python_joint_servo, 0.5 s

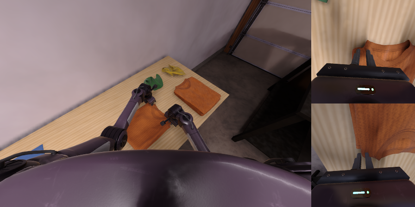R joints -5 6 -18 95 -20 -84 -93, 414 -114 842, 7 -1 -100, 75 67 5, 12. L joints 28 -9 -11 52 -16 -73 -19, 579 37 842, 8 -15 -99, -74 -67 4, 18. Torso joints 880. Base. Head 0 58. Camera 126 -1 1576, 52 0 -85, 0 -100 0
right.servo_j([-0.080, 0.097, -0.318, 1.658, -0.349, -1.475, -1.621])
right.gripper.move(0.012)
left.servo_j([0.484, -0.157, -0.183, 0.900, -0.274, -1.279, -0.339])
left.gripper.move(0.018)
torso.move(0.880)
base.move(0.000, 0.000, 0.000)
head.move(0.000, 1.014)

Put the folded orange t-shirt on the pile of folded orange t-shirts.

right.servo_j([-0.175, 0.093, -0.357, 1.802, -0.348, -1.458, -1.578])
right.gripper.move(0.050)
left.servo_j([0.481, -0.162, -0.040, 0.978, -0.360, -1.499, -0.369])
left.gripper.move(0.050)
